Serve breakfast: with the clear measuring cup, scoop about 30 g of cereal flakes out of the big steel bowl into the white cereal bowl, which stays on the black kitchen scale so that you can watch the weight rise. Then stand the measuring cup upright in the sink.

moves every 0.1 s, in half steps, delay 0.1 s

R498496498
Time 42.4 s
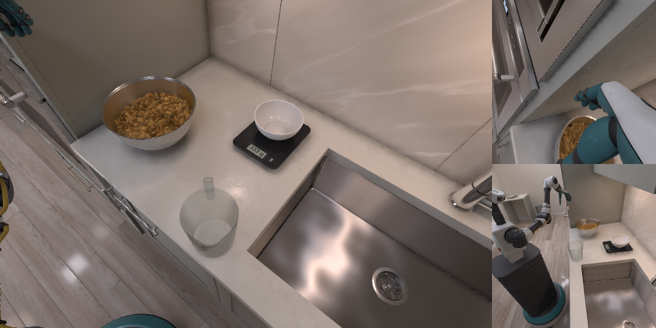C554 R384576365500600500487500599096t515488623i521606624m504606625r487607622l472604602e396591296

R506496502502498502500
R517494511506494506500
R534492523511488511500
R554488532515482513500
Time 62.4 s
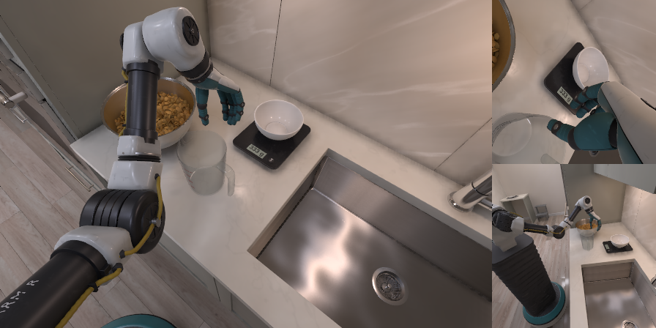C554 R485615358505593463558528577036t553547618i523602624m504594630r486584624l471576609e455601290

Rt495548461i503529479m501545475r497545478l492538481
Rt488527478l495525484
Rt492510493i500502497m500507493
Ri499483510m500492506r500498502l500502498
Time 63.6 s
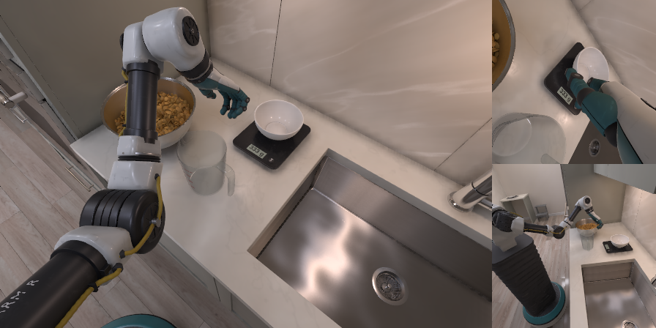C554 R485615358505593463558528577000t564596579i523581606m505585612r486579606l468569591e455601290

R508510499508500507500
R516524503515498511500
R519538509525496518500
R521548512532496523500
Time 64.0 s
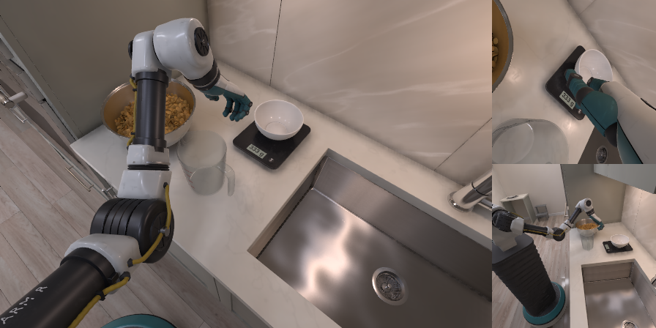C554 R487619360499596471555525580000t564596580i523580605m505584611r486579606l468569591e458603287

R523550512538496527500
R523548510544496529500
R524540504546496530500
R520528498546498530500
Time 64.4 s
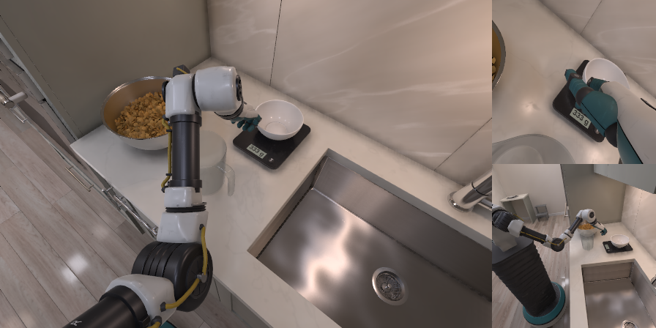C554 R492630364481598498549511586000t564596580i523580605m505584611r486579606l468569591e474612273

R517518491544498531500
R517512487539500535500
R519506483535502539500
R522504480531504540500
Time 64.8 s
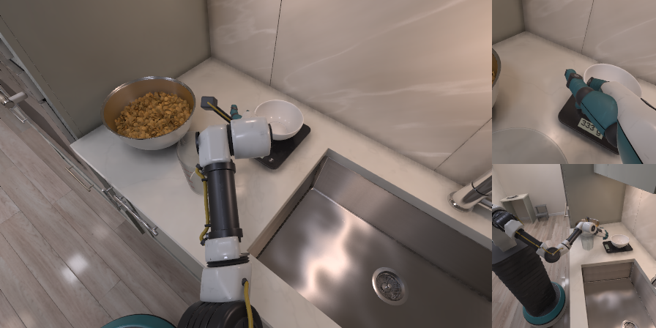C554 R495634363459588526547496588000t564596580i523580605m505584611r486579606l468569591e493612252

R522504476529506540500
R522506470529510540500
R519508463529510538500
R513508459526510532500
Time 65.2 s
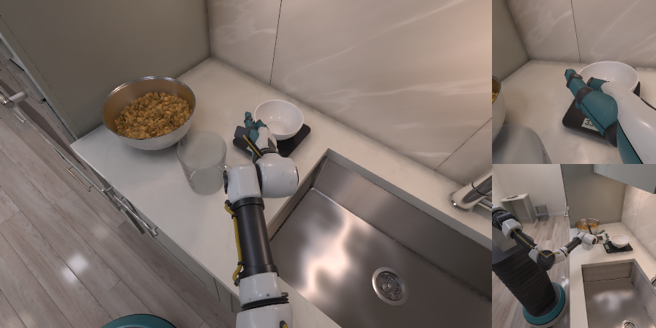C554 R500635358438565545553492584000t564596580i523580605m505584611r486579606l468569591e506603237

R507506462520508524500
R501504466517506519500
R499504466517506519500e520464479
R497502464515508517500e516478475
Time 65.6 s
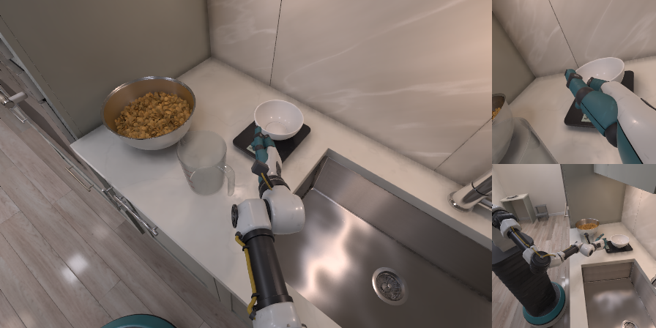C554 R502637351431545557559490580000t564596580i523580605m505584611r486579606l468569591e512597228

R493500459515508517500e506488470
R487500455515506517500e506490470
R488498449519510519500
R491496437522518526500
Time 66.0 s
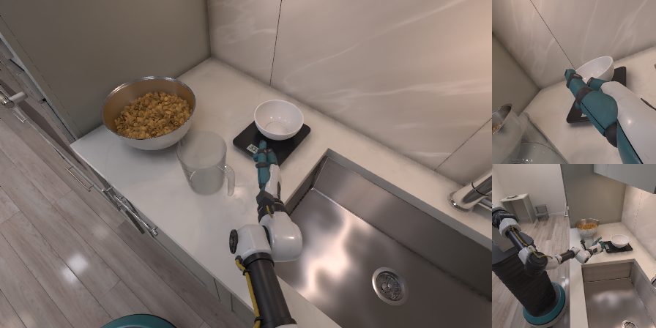C554 R502638343430529565565489575000t564596580i523580605m505584611r486579606l468569591e514593222

R495496435520524530500
R498496450516526529500
R498496470510524527500
R497498488506518521500
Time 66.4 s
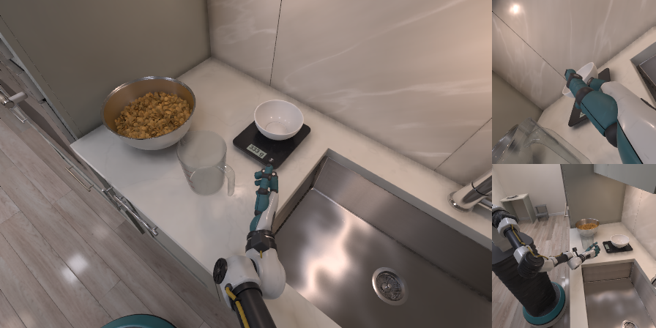C554 R502637332440506580579495561000t564596580i523580605m505584611r486579606l468569591e516588217

R496498500503512512500
hold
hold
hold
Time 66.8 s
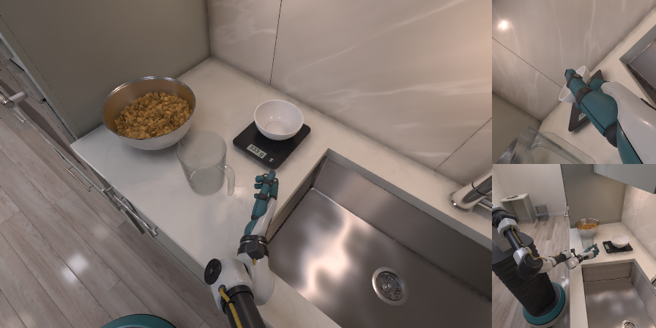C554 R502637331446500584584500554000t564596580i523580605m505584611r486579606l468569591e515590215

hold
hold
R496496504
hold
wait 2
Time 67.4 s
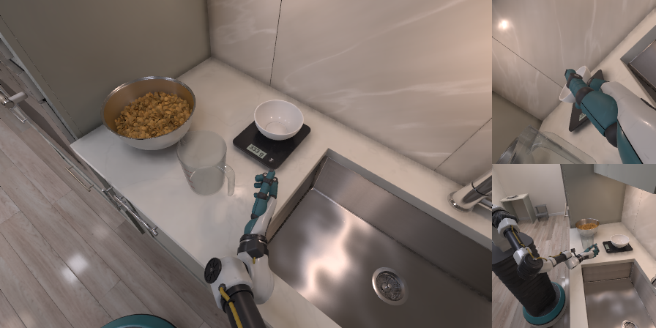C554 R502637332445500584584500555000t564596580i523580605m505584611r486579606l468569591e515591215

R494498506
R487498513
R478498520500498500500
R472496528
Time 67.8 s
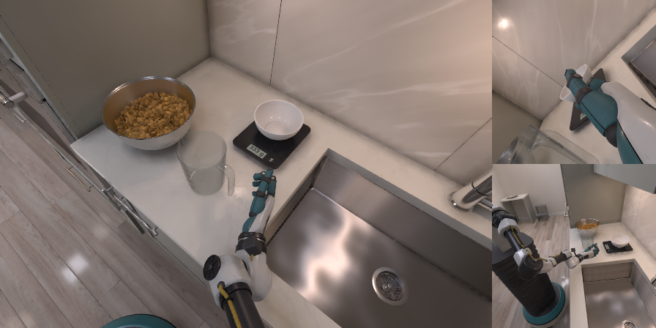C554 R501637333445500584584500555000t564596580i523580605m505584611r486579606l468569591e514593215

R467496534500496500500
R463498537
R459498535498498498500
R456496527498498498500
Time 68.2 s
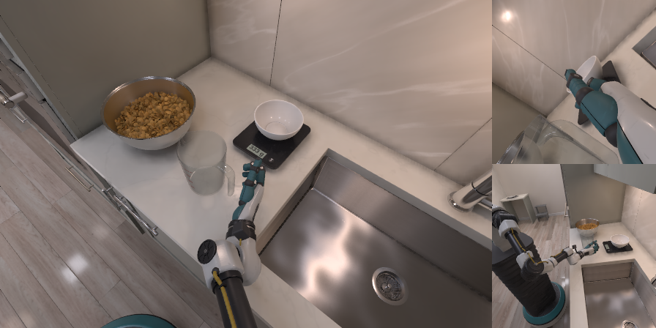C554 R494637340443500582582500557000t564596580i523580605m505584611r486579606l468569591e509602216

R459496511500498500500
R464496495
R475496488
R483496487
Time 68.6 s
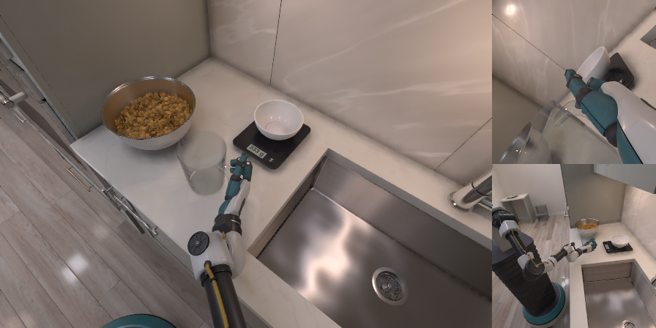C554 R486637342443500582582500557000t564596580i523580605m505584611r486579606l468569591e506607217

hold
hold
hold
Ri499487493m500486492r501486492l502489493
hold
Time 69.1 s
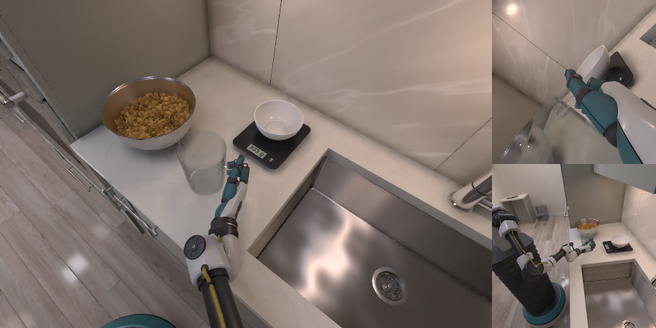C554 R485637340443500582582500557000t564596580i523580605m505584611r486579606l468569591e506606216

R496498500i500488492m500486492r501487492l501490493
Ri500490491m500488490r501489490l501492492
Ri500491491m500490490r500491490l500493491
Ri500492490m500491489r500492489l500494491
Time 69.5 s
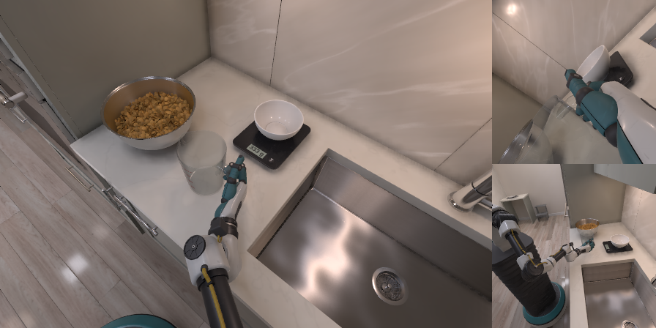C554 R484637340443500582582500557000t564596580i523565595m505567601r488562596l470556582e506606216

Ri500494490m500493489r500494489l500496494
Ri500494490m500493489r500494489l500501502
Ri500494489m500493488r500494489l500502504
Ri500494489m500494488r500494488
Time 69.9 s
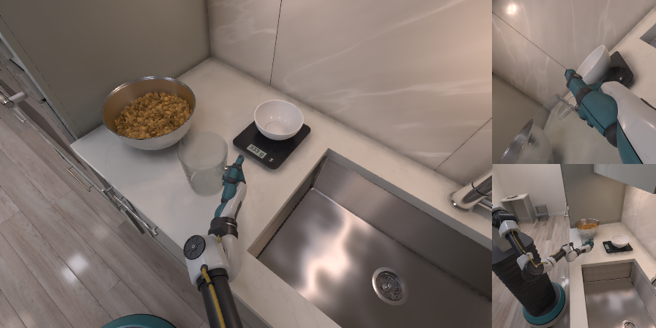C554 R484637340442500582582500558000t564596580i522555582m505556586r488552581l471550574e506606216

Ri500495489m500494488r500495488
Ri500500501m500501500r500500501l500499499
Ri500500499m500500499r500501500
Ri500500499m500500499r500500499l500499498
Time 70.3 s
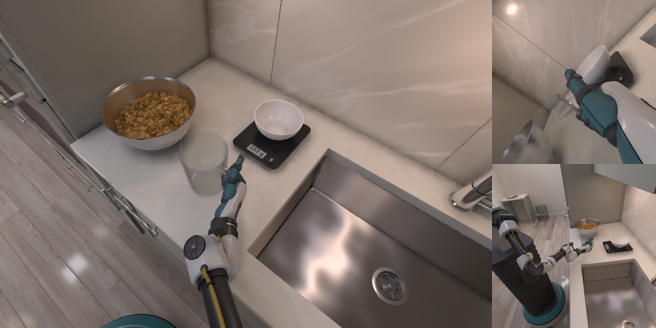C554 R484637340443500582582500557000t564596579i522549570m505549573r488546569l470552578e506606216

Ri500500498m500500498r500500499l500499498
Ri500500499m500500499r500500499
R498494502i500500498m500500498r500500498l500499498
R498490502
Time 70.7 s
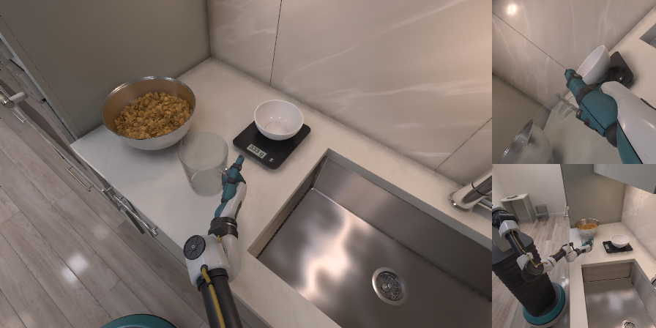C554 R484637340443500582582500557000t564596579i522550571m505550573r488547571l470551575e506606216

R498486500m500500497
R498484500i500500498r500500498
R496484500m500500498l500500499
R496482502l501499498
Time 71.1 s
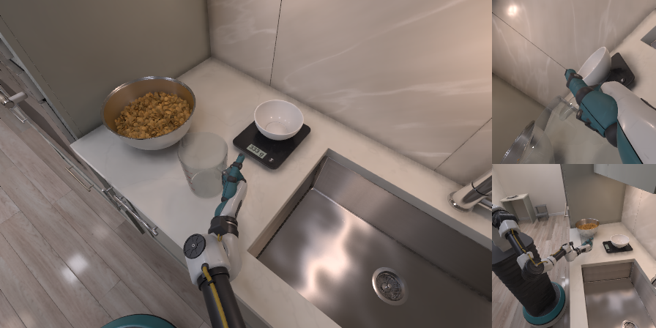C554 R485635340443500582582500557000t564596579i522549569m505550570r488547568l470550574e508604217

R496484502r500500499
R498486502i500500498m500500498r500500499l500499498
R498488500r500500499l500499498
R498490500i500500497m500500497r500500497
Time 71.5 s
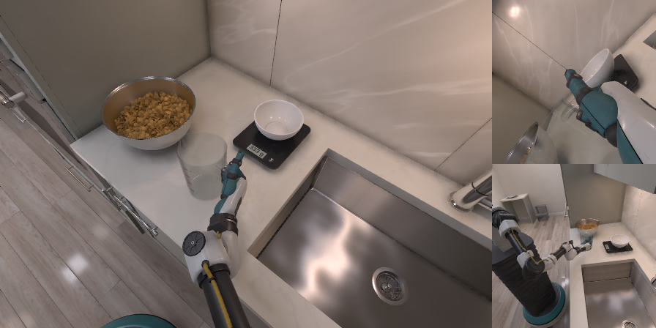C554 R484632341443500582582500557000t564596579i522549568m505550569r488547567l471549572e510601218

R498490500m500500497
R496488500i501500497m500500497l500499499
R496484500m500500497r500500498
R498480502i500500497r500500498l500499499
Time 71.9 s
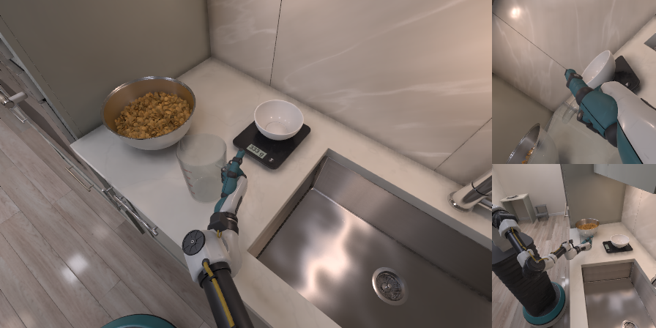C554 R485631340443500582582500557000t564596579i522548566m505550565r488547564l471549571e511598218

R498474502m500501497r500500498l500499499
R496468500i500500497m500501497r500500498
R496472500r500500498l500499499
Rm500501497r500500498
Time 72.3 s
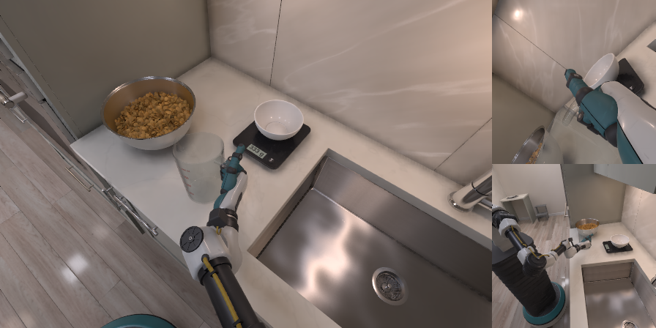C554 R485626340443500582582500557000t564596579i522548564m505549563r488547562l471547569e515591221

Ri500500497m500501497r500500498l500500499
R498496502r500501498l500500499
Rm500501497
R496488504502498496500m500501497r500501498l500500499
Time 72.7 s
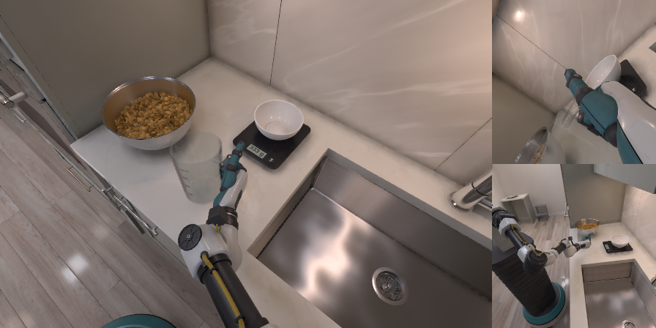C554 R484625341443500582582500557000t565596579i522547563m505548562r488547560l471547568e516589222

R493476510507494490500i500500497
R491462519511490483500m500501497r500501498l500500499
R488450531516486473500r500501498l500500499
R481438539521484465500m500501497
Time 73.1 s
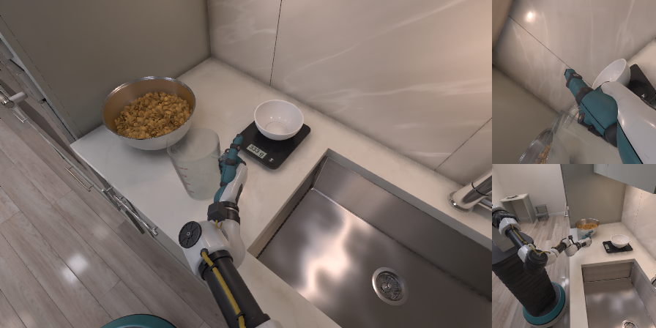C554 R484621343439500579579492561000t565595579i522546562m505548561r488546559l471547567e516588223

R474430548525482460500r500501498l500500499
R468428556523480456500m500501497r499501498l500500499
R463430561520482451500i501501497
R457438561516486451500r500501498l500500499
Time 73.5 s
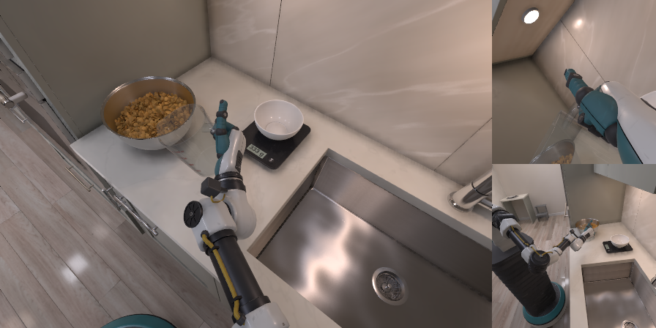C554 R478607352430507571563460567000t565595579i522546562m505547560r488546558l471547566e513595227

R449446562512488449500m500501497l500500499
R441454560510488447500r500501498e445556566
R438462555508488444500r500501498l500500499e436554571
R436472551506492444500m500501497l500500499
